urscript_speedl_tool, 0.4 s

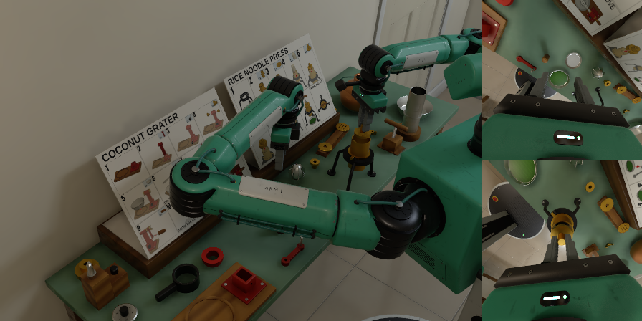R 360 881 1253, -1 100 0, -34 -1 94, 15. L 109 891 1110, 0 100 1, 19 -1 98, 53. Base. Camera 1111, 0 63 78, 100 0 0

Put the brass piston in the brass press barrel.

speedl(in_tool([0.000, 0.000, 0.066, 0.00, 0.00, 0.00]), a=5) # right
rq_move(237) # right
speedl(in_tool([0.000, 0.000, 0.000, 0.00, 0.00, 0.00]), a=5) # left
rq_move(131) # left
set_base([0.000, 0.000, 0.000])
